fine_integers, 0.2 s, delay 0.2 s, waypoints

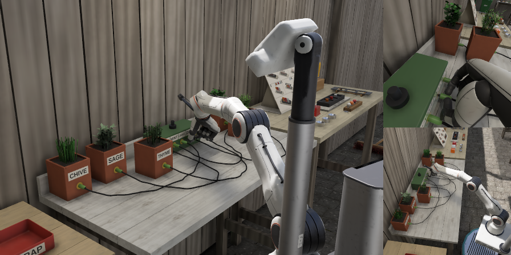R 908 -214 885, 41 21 -89, 31 -95 -8, 0, tips 22 53 154, 27 80 157, 9 64 89, -14 61 80, -32 60 72. Base. Camera -609 769 1573, 80 -51 -33, -54 -84 0
90829,-21431,88549,-28833,-4400,-6742,0,2183,5339,15375,2663,8030,15692,934,6432,8886,-1432,6090,7960,-3171,5973,7245,0,0,0

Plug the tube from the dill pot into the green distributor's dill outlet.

90855,-21130,88407,-28863,-4276,-6744,0,2834,7797,13991,3102,5497,13994,937,6435,8875,-1450,6089,7943,-3025,5896,7342,1,-6,0
